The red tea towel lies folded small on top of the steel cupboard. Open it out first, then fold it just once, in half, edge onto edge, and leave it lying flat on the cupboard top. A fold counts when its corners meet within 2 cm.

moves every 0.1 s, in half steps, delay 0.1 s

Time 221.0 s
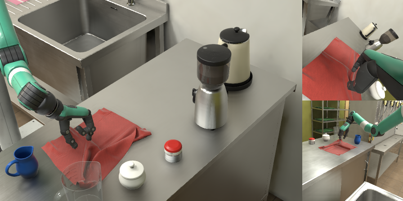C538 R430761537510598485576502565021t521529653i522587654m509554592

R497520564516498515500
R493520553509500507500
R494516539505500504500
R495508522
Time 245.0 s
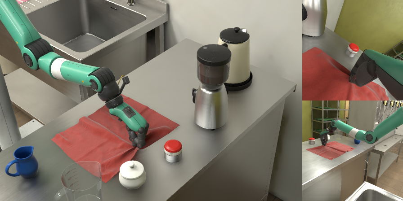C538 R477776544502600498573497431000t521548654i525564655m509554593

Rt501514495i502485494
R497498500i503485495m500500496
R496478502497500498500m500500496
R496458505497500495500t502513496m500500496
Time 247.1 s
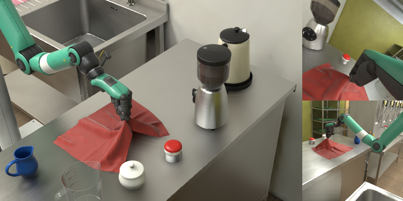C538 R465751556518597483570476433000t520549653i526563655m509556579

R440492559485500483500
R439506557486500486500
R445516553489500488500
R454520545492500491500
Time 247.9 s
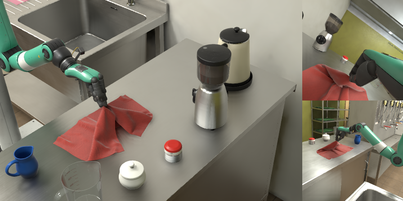C538 R444752575534588468564453440000t520550653i526563655m509556579

R500500500
hold
hold
hold
R498522503498500499500
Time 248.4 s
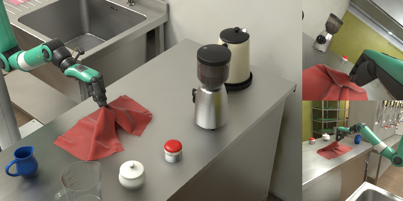C538 R444752576534588468564453440000t520550653i526563655m509556579

R492544507497500498500
R488552511495500493500
R483552515493500492500
R477546523493500492500
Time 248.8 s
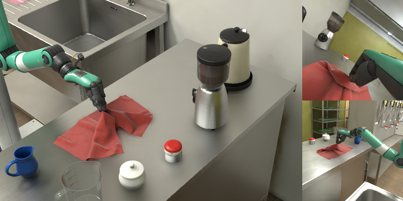C538 R443760577536587466563450441000t520550653i526563655m509556579

R470540528493500492500
R468532531492500494500
R467526532494500495500
R472520526497500495500
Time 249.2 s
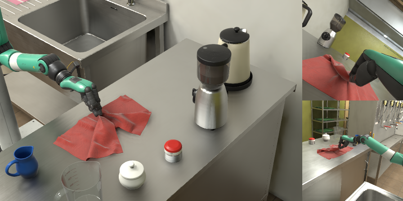C538 R437769582541583461560444443000t520550653i526563655m509556579

R479514519
R490508510
hold
R500500500
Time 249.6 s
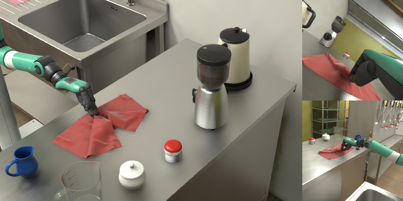C538 R432772587543581460559441444000t520550653i526563655m509556579

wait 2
Rt502505498i500495498m500499503
Rt502491500i498511501m500500507
Rt502482501i497521501m500497511
Rt502482500i497523501m500499510
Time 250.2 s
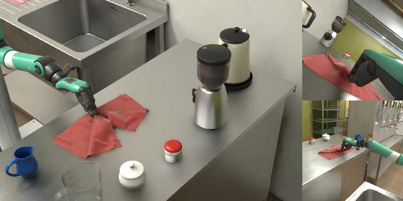C538 R432772587543581460559441444000t520547653i526562654m509555582

Rt501488500i498517499m500500507
Rt500495500i499508499m500500503
Rt500499500m500501502
hold
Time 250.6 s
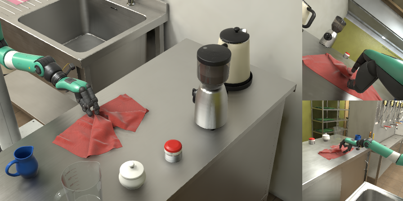C538 R432772587543581460559441444019t522530653i523585655m509554592

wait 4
R500498500
R499490502
R499470502
R501450496500498503500
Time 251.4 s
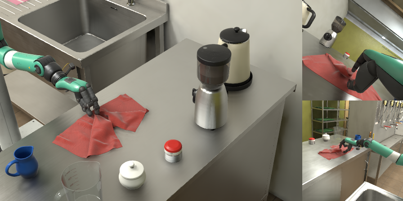C538 R432771587543581460559441444020t522530653i523586655m509554593

R514446473507492511500
R526454449512488517500
R533470437514484521500
R533488437516484525500
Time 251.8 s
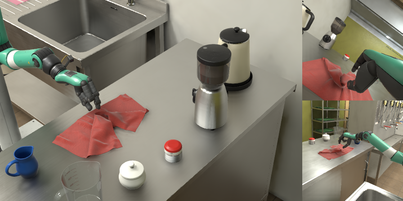C538 R435761581539586466566448445020t522530653i523586655m509554593

R534496438516484525500
R533496439515484522500
R532498441515484522500
R533504442514484524500
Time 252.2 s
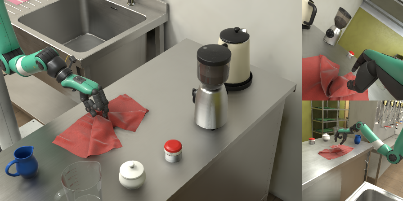C538 R442759568525595481580468450020t522530653i523586655m509554593

R536514442514484524500
R536526445515484522500
R535534453513486518500
R533536462509490515500
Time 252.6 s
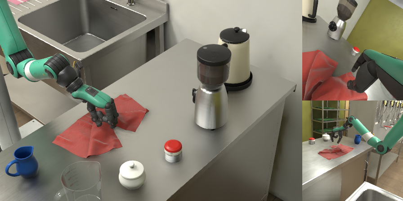C538 R449763556509599495590490458020t522530653i523586655m509554593

R527532470504494508500
R519526479500498503500
R510516490
R504506498
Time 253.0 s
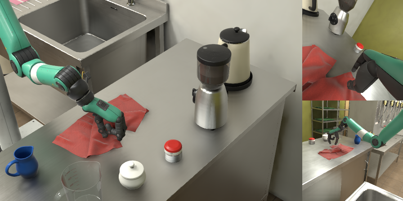C538 R455770549501600500593499463020t522530653i523586655m509554593

hold
hold
R499514502
R499526502
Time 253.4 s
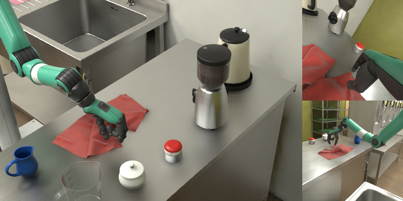C538 R455771549501600499593499463020t522530653i523586655m509554593

R500526503
R502518501
R500508500
hold
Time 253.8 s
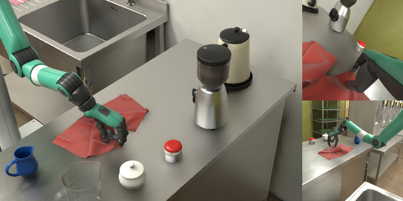C538 R455776549501600499593499463020t522530653i523586655m509554593

hold
R496504502t500506500i501494500
R493504502
R492504504i501494500
R492506504500500497500t499505500i500494500
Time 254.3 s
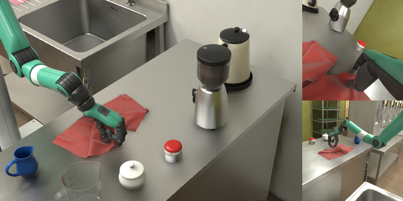C538 R454776549501600499593499463014t522534653i524581655m509554593

R492506504t500504500i500494500
R490506503t500504500i500494500
R490506503t500504500i501494500
R489506504t500504500i501494500
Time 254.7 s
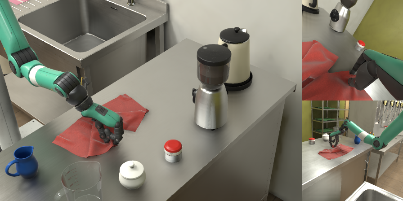C538 R453776550502600499593498463004t522540653i524575655m509554593

R489506504t500503500i501493500
R490506503t500503500i501493499
R493506502500500500500t500503500i501493499
Rt500503500i501493499
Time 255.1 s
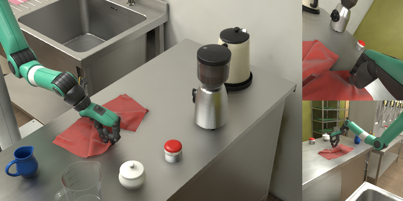C538 R451776550503600499593497463000t522545653i525567655m509554593

Rt499503500
Rt500504500
Rt500502500
Rt500506498i501491497m500500498
Rt500511496i502486495m500499496
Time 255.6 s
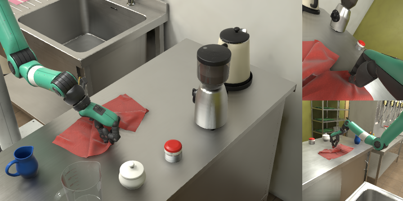C538 R451776551503600499593497463000t522546654i525565655m509555593

Rt501513496i503484495
Rm500500496
Rm500500496
Rm500500496
